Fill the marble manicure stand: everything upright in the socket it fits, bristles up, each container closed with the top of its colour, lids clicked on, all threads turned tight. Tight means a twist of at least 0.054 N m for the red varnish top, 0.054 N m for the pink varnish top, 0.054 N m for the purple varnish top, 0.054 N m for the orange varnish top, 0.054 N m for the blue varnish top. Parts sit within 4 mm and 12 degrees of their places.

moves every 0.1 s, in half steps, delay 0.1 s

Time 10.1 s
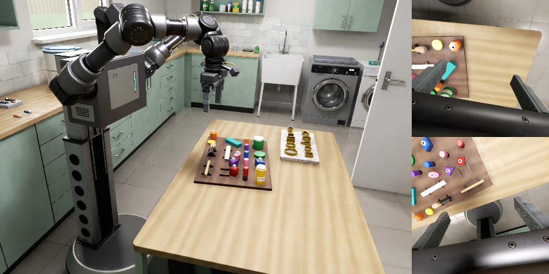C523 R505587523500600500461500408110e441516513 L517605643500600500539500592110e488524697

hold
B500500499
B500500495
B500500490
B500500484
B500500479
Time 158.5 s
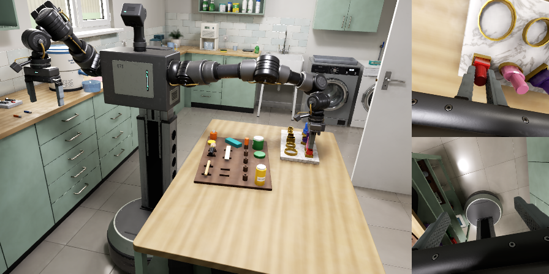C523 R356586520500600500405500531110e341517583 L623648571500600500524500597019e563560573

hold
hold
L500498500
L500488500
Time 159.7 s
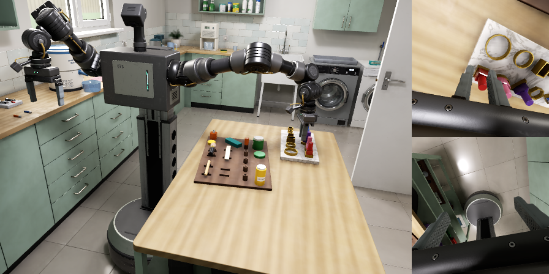C523 R356586520500600500405500531110e341517583 L608635567502600505501495600024e550546559

L375500468513452495500e395436441
L377500467513452495500e401434461
L379498466512454493500e412426484
L392498470511458492500e426434495
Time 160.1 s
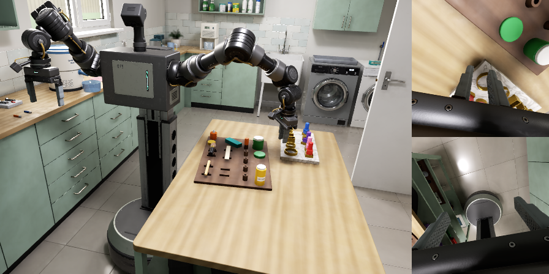C523 R356587520500600500405500531110e341517583 L584636560502599514469488594024e530533547

L410498477510464492500e453438514
L420500478508468493500e486434544
L408500473508464493500e507432567
L392498470510458490500e510446560
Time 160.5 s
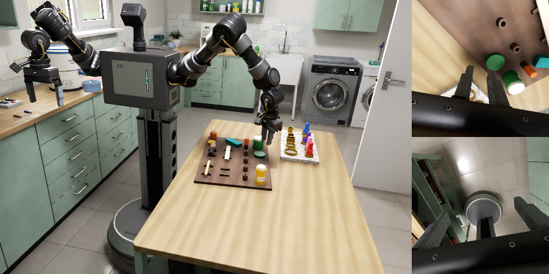C523 R356587520500600500405500531110e341517583 L565636555504598520446485583024e520520550

L380496468511454487500e505466538
L376500465512454484500e508488519
L379512466512454484500e515510499
L384526468512456484500e521534480
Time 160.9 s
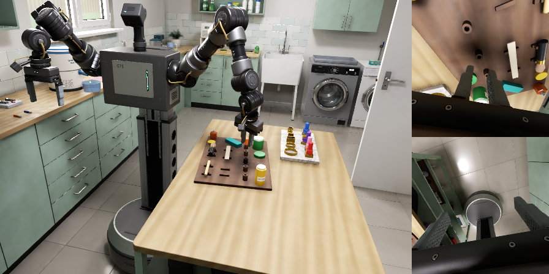C523 R356587520500600500405500531110e341517583 L542635548505596528422486561024e521512559

L389542467509458484500e524556460
L389552467509458484500e523578446
L389556467508458482500e513588436
L394554469507460485500e496590434
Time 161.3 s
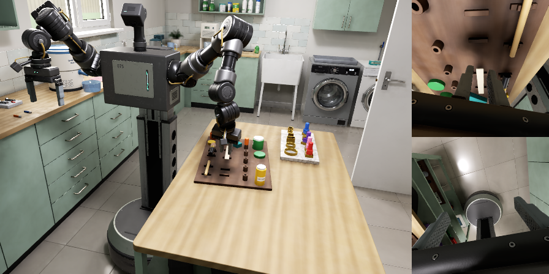C523 R356586520500600500405500531110e341517583 L520644542506593537407492535024e525522552

L411544476507468487500e481568444
L436530483504478491500e475544459
L466514491502488495500e480520477
hold
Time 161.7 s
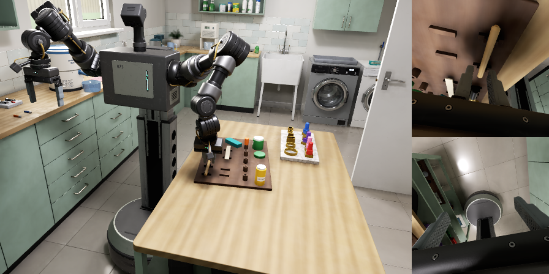C523 R356587520500600500405500531110e341517583 L504652537507591542401500516024e522536541

L498502501
hold
hold
L500506500
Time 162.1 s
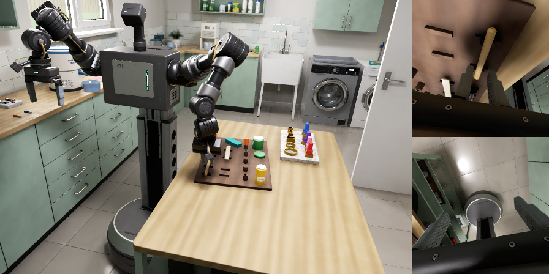C523 R356587520500600500405500531110e341517583 L504652537507591542401500515024e521537540

L500516500
L501528502
L502534499
L502528499
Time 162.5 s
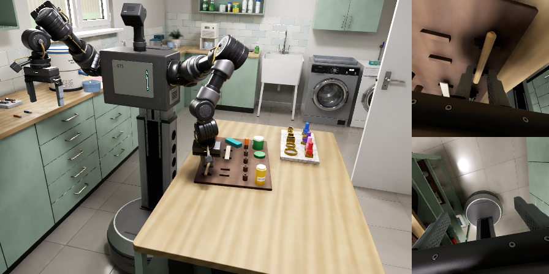C523 R356586520500600500405500531110e341517583 L504656538507591542401500515024e521539538

L499518498
hold
hold
hold
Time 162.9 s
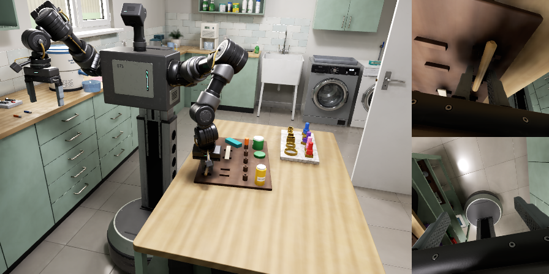C523 R356587520500600500405500531110e341517583 L504659537507591542401500515024e520542537

L501500502500500500476
hold
hold
hold
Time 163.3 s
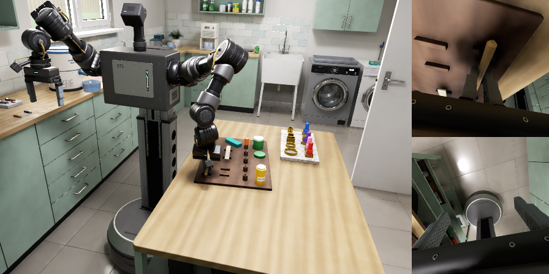C523 R356587520500600500405500531110e341517583 L504659537507591542401500515011e521542537

hold
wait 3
L501488502
L505474504499498498500
L520450512498492492500
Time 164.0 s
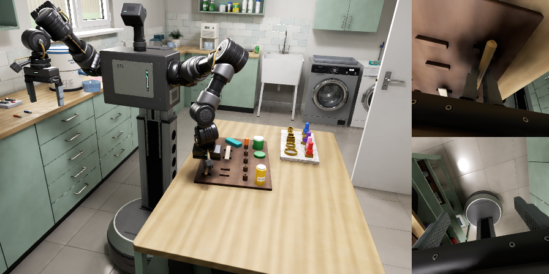C523 R356587520500600500405500531110e341517583 L504658537507591542401500515011e521542537

L540432524497486486500e541460546
L561418537496480477500e554452562
L577416545495474471500e548450567
L591428553493470463500
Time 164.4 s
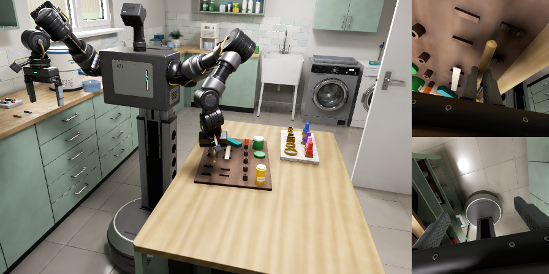C523 R356587520500600500405500531110e341517583 L513645542512591540401511504011e528534546

L599446560491466459500
L605470568488464457500
L613486573484462454500
L615496576483462452500e532490542
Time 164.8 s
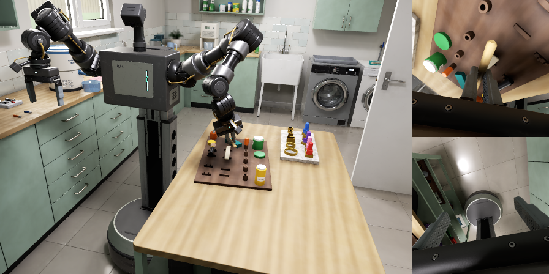C523 R356587520500600500405500531110e341517583 L532635554527589538409536480011e537526559

L616498578481462453500e528492539
L612496580479462454500e529494541
L610496584475462454500e534500545
L609494586472464454500
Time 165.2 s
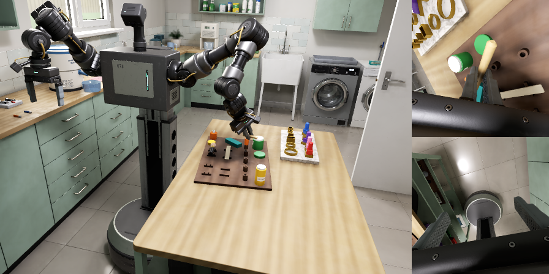C523 R356587520500600500405500531110e341517583 L551635567541584536428554456011e544525568

L606494586472466454500
L605494588471466455500
L604494589469466456500
L602494590464468456500
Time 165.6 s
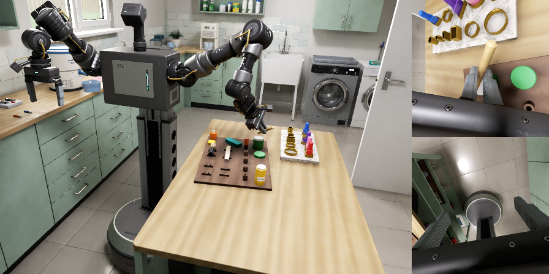C523 R356587520500600500405500531110e341517583 L575634586559574532464560428011e550526577

L601494593464470456500
L599494594463472457500
L598492597461472458500
L595492598459474459500
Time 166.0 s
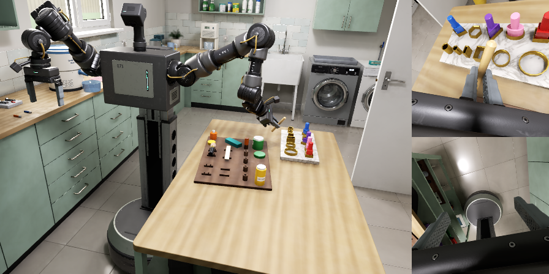C523 R356587520500600500405500531110e341517583 L594634604572563529496545411011e556529584

L591492600459476459500
L589496600459478459500
L584500595460480460500
L566506575468486470500
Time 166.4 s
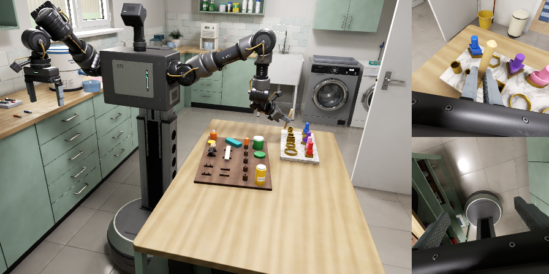C523 R356587520500600500405500531110e341517583 L612633624583549526520517403011e561533592

L545508553477490478500
L524504528
L508500511495498496500
hold
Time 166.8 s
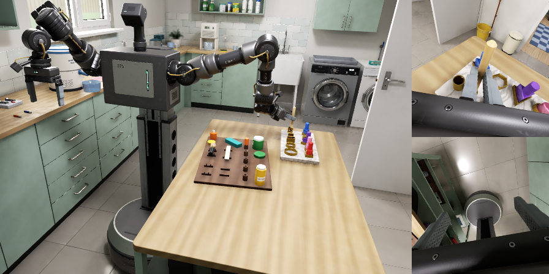C523 R356586520500600500405500531110e341517583 L620635633587542524527501404011e565541595

hold
L500498500
L500502500
L500506500
L499512498
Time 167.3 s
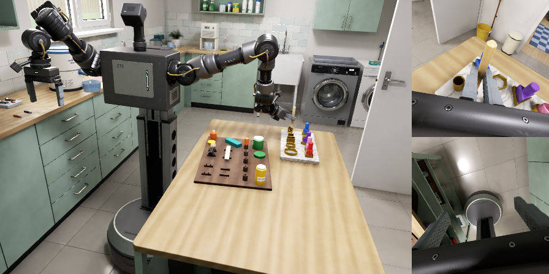C523 R356586520500600500405500531110e341517583 L620635633587542524527500404011e565540595

L499518498
L499524498
L500530500
L501532502
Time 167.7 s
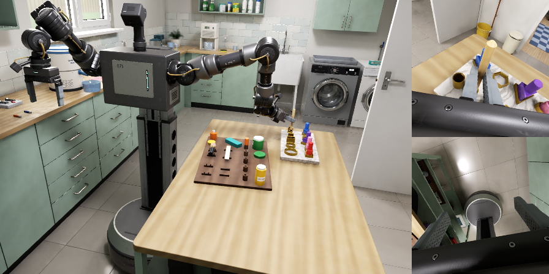C523 R356587520500600500405500531110e341517583 L619638632587542524527500404011e566544594

L498534501
L500528500
L500520500
L498512501
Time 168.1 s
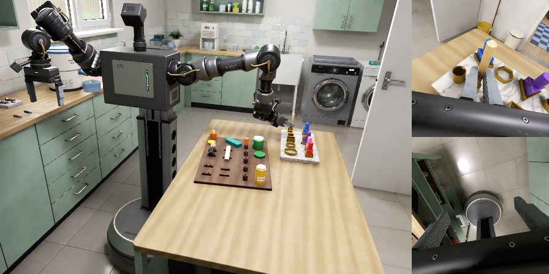C523 R356587520500600500405500531110e341517583 L620645633587542524527500404011e568552593

L498504501
hold
hold
L500500500500500500513
hold
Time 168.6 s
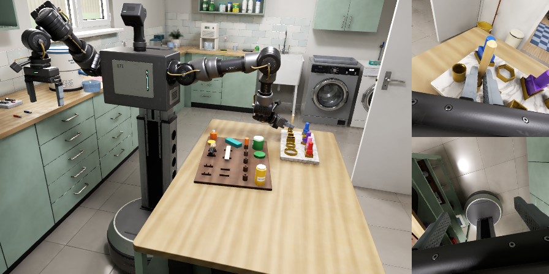C523 R356587520500600500405500531110e341517583 L619646633587542524527500404011e569554593

hold
hold
hold
hold
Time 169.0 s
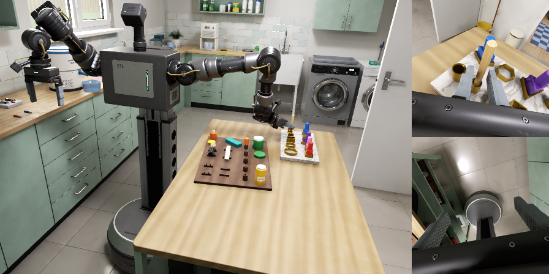C523 R356587520500600500405500531110e341517583 L619646633587542524527500404024e569554593

L495496498
L485490497
L470478491501500502500
L454468482506502506500
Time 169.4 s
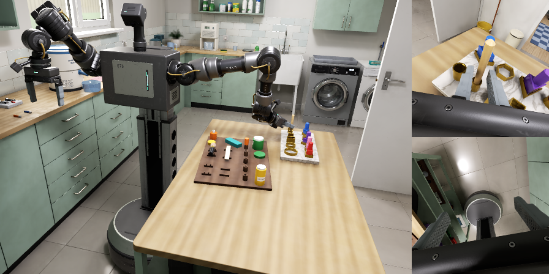C523 R356587520500600500405500531110e341517583 L618645632587542524527500404024e569553593

L436460467519506514500
L424460448539512529500
L418464433554518541508
L416474425563522548500e468442474
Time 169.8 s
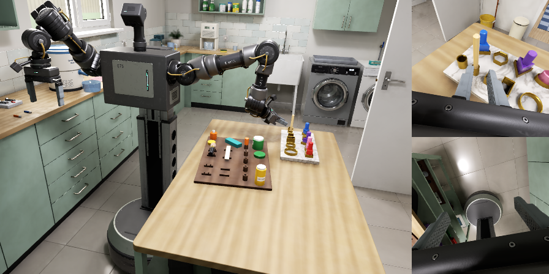C523 R356586520500600500405500531110e341517583 L605638624582550528520520404024e566545593

L414486426565524551500e461454446
L412498427564526554500e456462428
L409504429560530556500e459468434
L405506431558530560500e457472439
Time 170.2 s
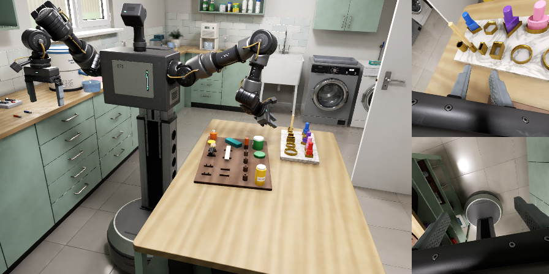C523 R356587520500600500405500531110e341517583 L588635610568562539491560421032e559535585

L404504436554532562500e463478454
L402504437551532563500e463480454
L400510438547534565500e462486452
L397520440544536567500e471502452
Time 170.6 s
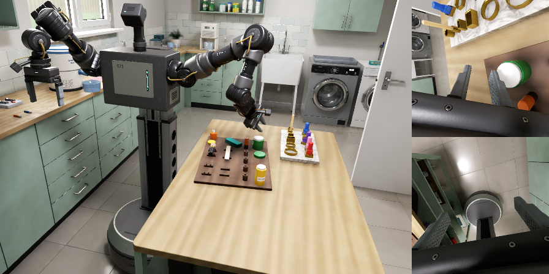C523 R356587520500600500405500531110e341517583 L572636599553569548454572448032e551530574

L389536440540538574500e485526456
L385550440538540577500e496546452
L384560443537540580500e493564442
L383562445534538579500e483570432
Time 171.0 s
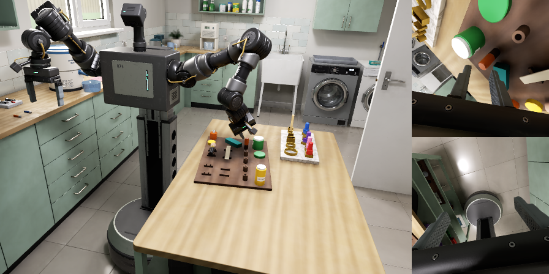C523 R356586520500600500405500531110e341517583 L548643586530575559412545488032e547534564

L395554450529534571500
L418542463524526556500
L449526478515516535500
L476512490
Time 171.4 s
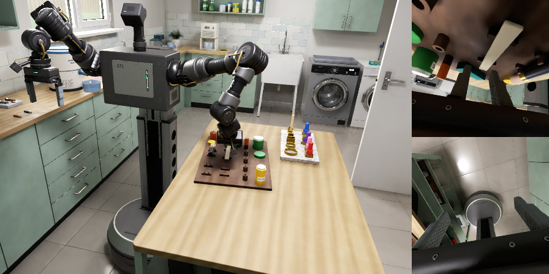C523 R356587519500600500405500531110e341517583 L530652577513571569401505514032e542546551

hold
hold
hold
L500506500
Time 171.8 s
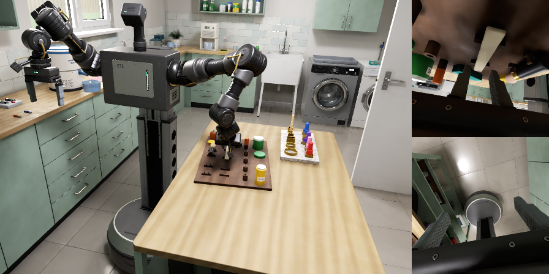C523 R356586520500600500405500531110e341517583 L529653577511571570401500515032e541547549

L500514500
L501522502
L501526502
L501522502
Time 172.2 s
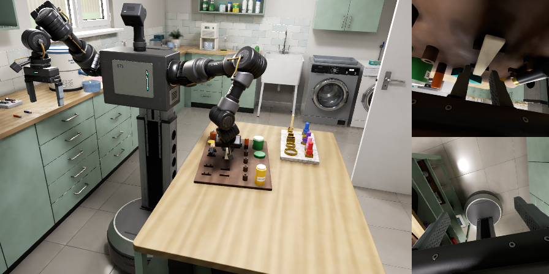C523 R356587520500600500405500531110e341517583 L529656577511571570401500515032e541549548

L500516500
hold
hold
hold
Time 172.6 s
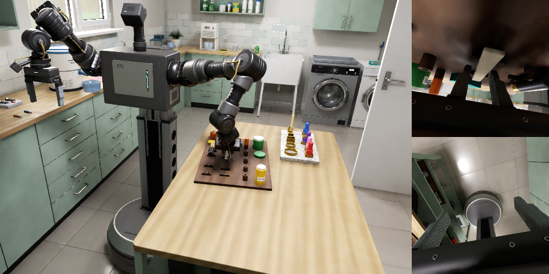C523 R356587520500600500405500531110e341517583 L529659577511571570401500515032e540552547

L498500501500500500468
hold
L500500500
hold
hold
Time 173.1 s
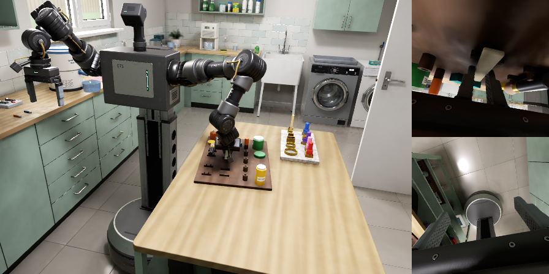C523 R356587520500600500405500531110e341517583 L529659577511571570401500515019e540552547

hold
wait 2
L501490502500498500500
L505478504499496498500
L521462514497484486500
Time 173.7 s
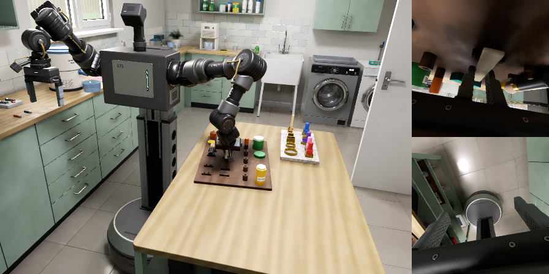C523 R356587520500600500405500531110e341517583 L529658577510571570401500514019e541552547

L542454523494470469500
L565452535492454452500
L580454543491444441500
L588456548490440437500
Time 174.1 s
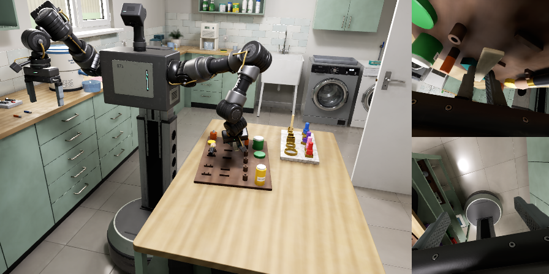C523 R356587520500600500405500531110e341517583 L538649582510572569403523490019e547545557

L590454549492438436500e519452560
L591454550491438434500e506446552
L590454549491438434500
L589454547489438433500
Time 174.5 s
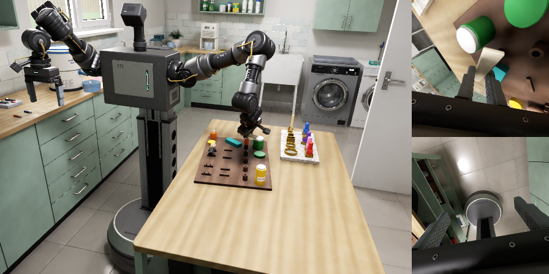C523 R356587520500600500405500531110e341517583 L556641591512572569434557452019e552536570

L589456547490438435500
L590466549490438435500
L590476549490438435500
L589488547488438436500
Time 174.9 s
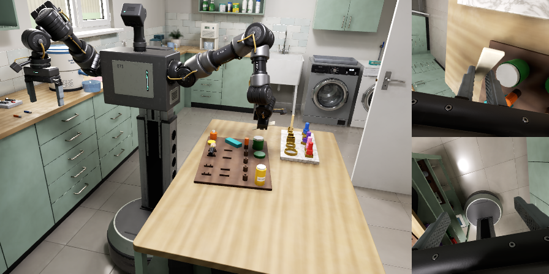C523 R356586520500600500405500531110e341517583 L573633601513571569489570430019e553529578

L588494545488440436500
L588500545488440436500
L588500545487440434500
L587500546486440437500
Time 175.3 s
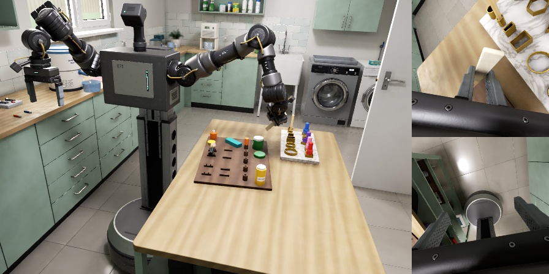C523 R356587520500600500405500531110e341517583 L591632610515571569548556432019e556530584

L587498546486440437500
L587498546486442437500
L583498543485444440500
L566500532487456452500
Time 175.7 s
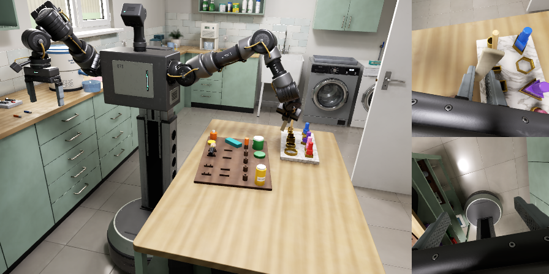C523 R356587520500600500405500531110e341517583 L608632619517571569588521457019e560534589

L546500522492470468500
L522498511497484481500
L507498505
L500498500
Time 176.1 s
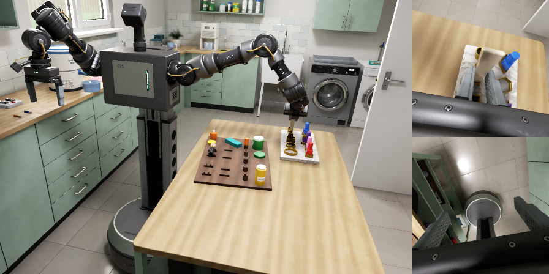C523 R356586520500600500405500531110e341517583 L616632623518571569597500475019e563538592

hold
hold
L500504500
L500510500
L500516500
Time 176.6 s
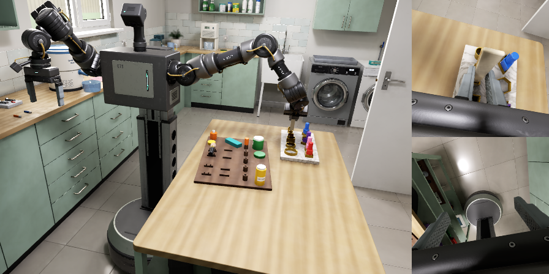C523 R356587520500600500405500531110e341517583 L616632623518570569597500475019e563538592

L500520500
L500526500
L500532500
L500534500
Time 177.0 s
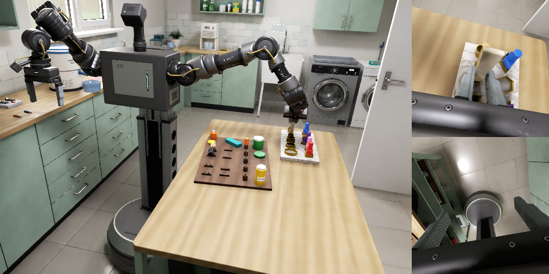C523 R356587520500600500405500531110e341517583 L616636623518570569597500475019e564541591

L500534500
L500526500
L498516501
hold
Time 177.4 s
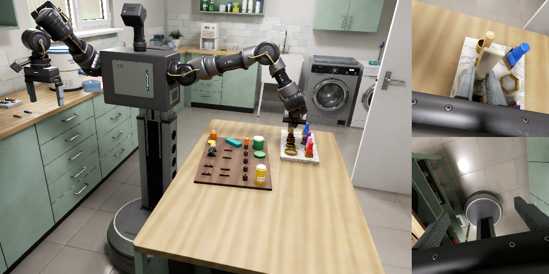C523 R356587520500600500405500531110e341517583 L616643623518570569597500475019e566546591

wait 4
L500500500500500500513
hold
hold
hold
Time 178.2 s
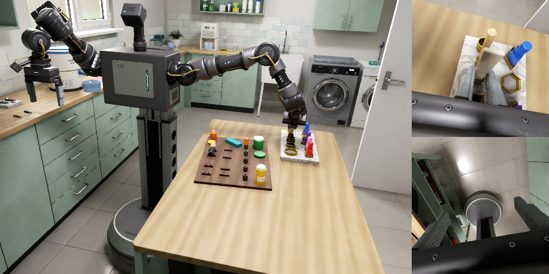C523 R356587520500600500405500531110e341517583 L616644623518570569597500475019e566547591

hold
hold
L498494496
L497486490
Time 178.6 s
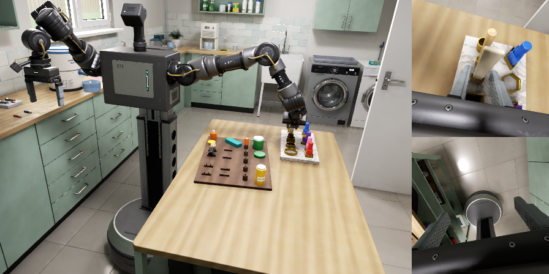C523 R356587520500600500405500531110e341517583 L616644623518570569597500475032e566547590

L494474481501502502500
L487462473500504504500
L471456468500510516500
L450458471499522532500
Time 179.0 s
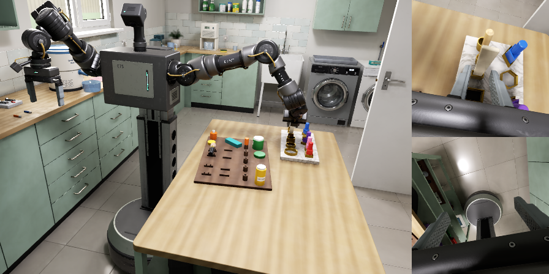C523 R356587520500600500405500531110e341517583 L615639619518570569596501474032e565544590

L428470478500536550514
L413482484500546562500
L406494487497552570500
L404500487495554571500
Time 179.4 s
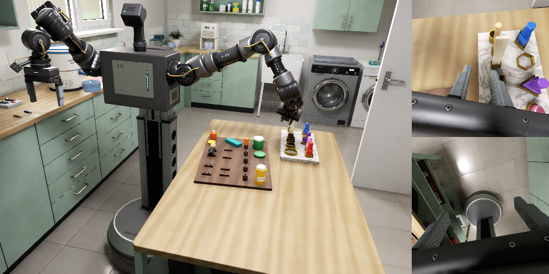C523 R356587520500600500405500531110e341517583 L602633614511575565584528454033e560533591

L403504485493556570500
L405504484490556569500
L403510485486558569500
L403520485481558565500
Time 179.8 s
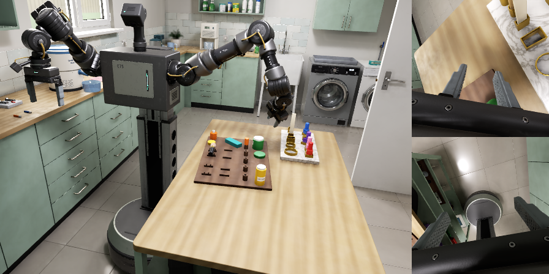C523 R356587520500600500405500531110e341517583 L584633612499580560541556428046e557526593

L405534484477558563500
L405542484476558561500
L404548482474560560500
L404548482474560560500
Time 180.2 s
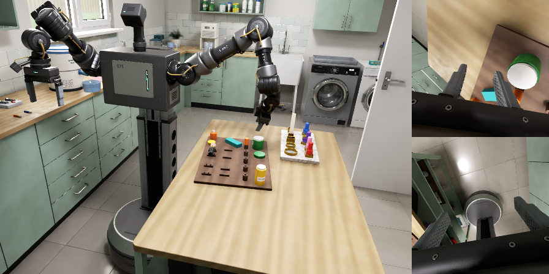C523 R356587520500600500405500531110e341517583 L565639609486584552485550415046e556524597

L405546484474558560500
L406542487474558557500
L419536490477550549500
L438528491483538539500
